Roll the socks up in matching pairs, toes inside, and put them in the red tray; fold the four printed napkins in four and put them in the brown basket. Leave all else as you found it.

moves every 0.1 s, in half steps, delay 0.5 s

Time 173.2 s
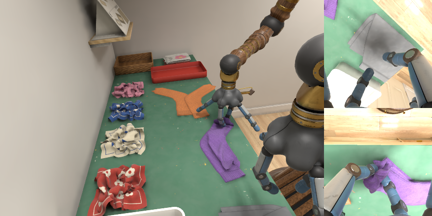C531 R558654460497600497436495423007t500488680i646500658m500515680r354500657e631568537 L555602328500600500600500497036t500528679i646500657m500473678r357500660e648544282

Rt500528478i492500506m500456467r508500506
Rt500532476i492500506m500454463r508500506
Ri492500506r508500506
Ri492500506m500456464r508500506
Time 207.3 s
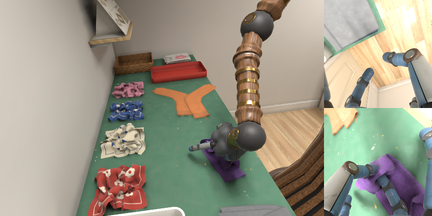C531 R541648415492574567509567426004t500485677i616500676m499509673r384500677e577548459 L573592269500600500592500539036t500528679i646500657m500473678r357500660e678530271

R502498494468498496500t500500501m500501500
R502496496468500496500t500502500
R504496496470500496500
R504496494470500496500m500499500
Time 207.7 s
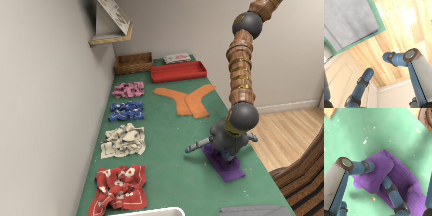C531 R541649413494588548510548413039t500470678i643500660m500528678r362500664e576550474 L573592270500600500592500539036t500528679i646500657m500473678r357500660e678530271

R504496494470498496500
R502496496470498496500
R502496498470500496500t500501500e527514550
R502496500468500496500
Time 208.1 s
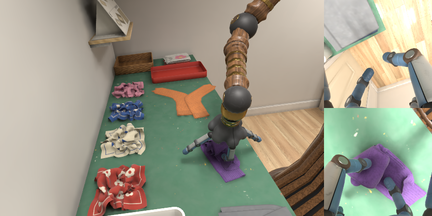C531 R542649411497597526512526404046t500468679i646500657m500533679r354500657e580554489 L573592269500600500592500539036t500528679i646500657m500473678r357500660e678530271

R502496504470498496500
R502500504482500497500
R502504502494500498500
R502506500
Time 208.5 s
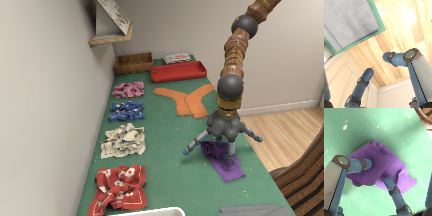C531 R542648408499600503514503401045t500468679i646500657m500532679r354500657e586558501 L573592269500600500592500539036t500528679i646500657m500473678r357500660e678530271

R500506500t500500499
hold
R502500504t500499500
L502498504
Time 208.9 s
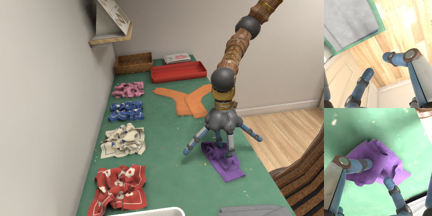C531 R542648408502599486514486402044t500469679i646500657m500532679r354500657e591561507 L573592270500600500592500539036t500528679i646500657m500473678r357500660e678530271

hold
hold
R502492502
R502484502
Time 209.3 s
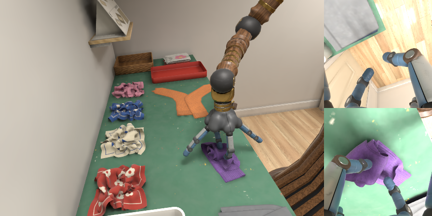C531 R542649407502599487514486402044t500469678i646500657m500532679r354500657e591561507 L573592269500600500592500539036t500528679i646500657m500473678r357500660e678530271

R502482502t500499501
R502480502
R500480502
R500480502t500501500
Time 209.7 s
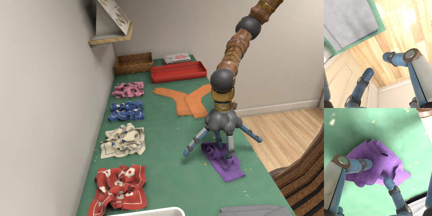C531 R542649408502599487514486402044t500469678i646500657m500532679r354500657e591561507 L573592269500600500592500539036t500528679i646500657m500473678r357500660e678530271

R502480502
R502482502
R502488502
hold
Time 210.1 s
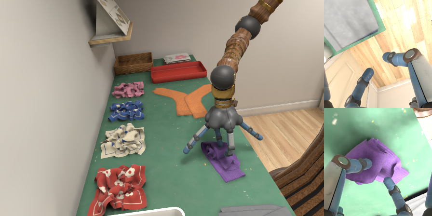C531 R542645408502599486514486402045t500467679i646500657m500532679r354500657e591560508 L573592270500600500592500539036t500528679i646500657m500473678r357500660e678530271

hold
hold
hold
hold
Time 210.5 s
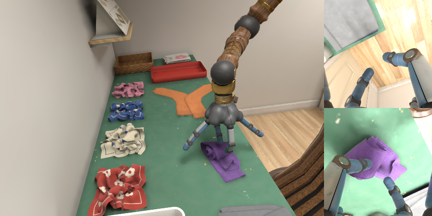C531 R542641408502599486514486402044t500468679i646500657m500532679r354500657e590560509 L573592269500600500592500539036t500528679i646500657m500473678r357500660e678530271

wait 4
R497498518494500500500t500495500m500505500
R494498534490500499500t500494500m500506500
R492496543488500499500m500505500
R494496542488500499500e518500539
R492496541490500497500
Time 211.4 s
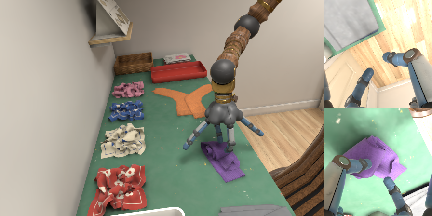C531 R542641408502599486514486402044t500468679i646500657m500532679r354500657e590560509 L573592269500600500592500539036t500528679i646500657m500473678r357500660e678530271

R494500538490500497500
R497508524
R501516510
R502522502
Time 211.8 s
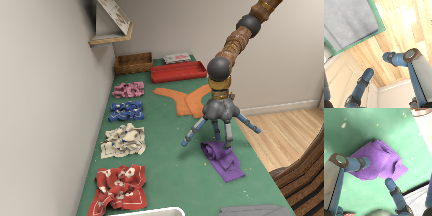C531 R541641414502598479514479403055t500463679i646500657m500537679r354500657e596561518 L573592270500600500592500539036t500528679i646500657m500473678r357500660e678530271

R502522500
R502522502
R502520502
R502520502
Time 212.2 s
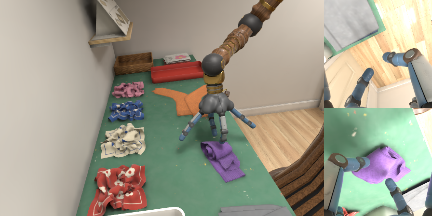C531 R540642420504596474514473405056t500463679i646500657m500538679r354500657e599561522 L573592270500600500592500539036t500528679i646500657m500473678r357500660e678530271

R502520502
R502516502
R500510502
R500508502
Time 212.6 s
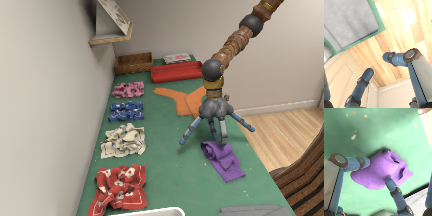C531 R540647420504596474514474405056t500463679i646500657m500538679r354500657e599562520 L573592269500600500592500539036t500528679i646500657m500473678r357500660e678530271

R502506502
hold
hold
hold
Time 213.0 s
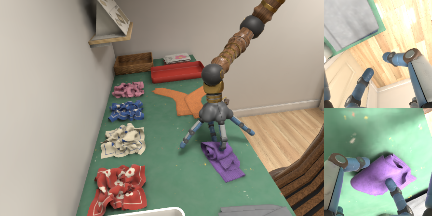C531 R540651420504596474513474405056t500463679i646500657m500538679r354500657e600563519 L573592269500600500592500539036t500528679i646500657m500473678r357500660e678530271

R502500500t500506500m500494500
R502500498498500500500t500512500m500489500
R502500496t500513500m500488500
R502500498t500513500m500487500
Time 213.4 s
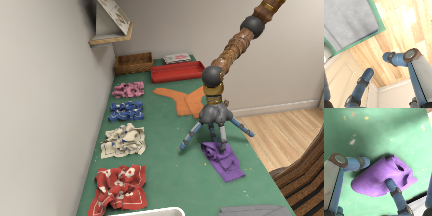C531 R540652420504596474513473405056t500463679i646500657m500538679r354500657e600563519 L573592270500600500592500539036t500528679i646500657m500473678r357500660e678530271

R504500498498500500500t500511499m500486499
R504500498t500507499m500492499
R502500496t500503499m500495498
R502500496t500513494i497500502m500479489r503500503
R504500498498500500500t500522486i494500505m500466478r505500504
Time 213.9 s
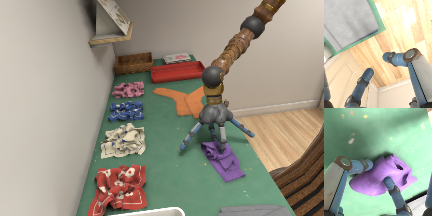C531 R540652419504596473514473405035t500475679i646500657m500529680r354500657e600563518 L573592269500600500592500539036t500528679i646500657m500473678r357500660e678530271

R504500498t500527481i493500506m500459470r508500506
R502500496t500523484i492500506m500465474r508500506
R502500496i492500506m500466475r508500506
R502500498498500500500i492500506m500465475r508500505
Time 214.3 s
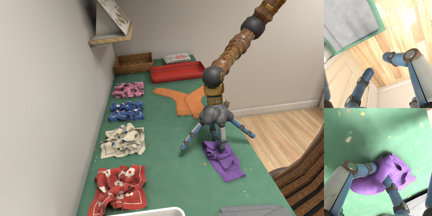C531 R540652418504596472514472405022t500482679i646500657m500523680r354500657e600563518 L573592270500600500592500539036t500528679i646500657m500473678r357500660e678530271

R502500498i492500505r508500505
R502502496i492500505r508500505
R502502496i492500505m500466475r506500504
R502500498t500521485i492500505r506500504
